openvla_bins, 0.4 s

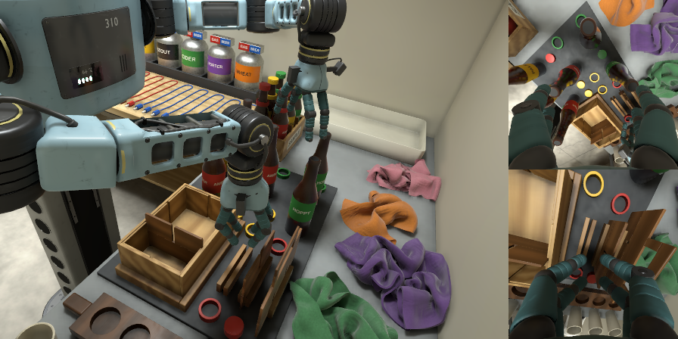R -18 123 605, -2 83 55, 99 9 -10, 17, tips 19 -16 131, 19 17 131, -19 16 131, -19 -17 131. L 102 -112 705, -10 80 59, 45 57 -69, 112, tips 19 66 131, 19 -66 131, -19 -66 131, -19 66 131. Base. Camera 608, 11 -80 -59

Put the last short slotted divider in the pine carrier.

143 137 131 127 159 146 39 128 128 128 128 128 128 128 128 128 128 128 128 128 128 128 128 128 128 255 128 128 128 128 128 128 128 128 128 128 128 128 128 128 128
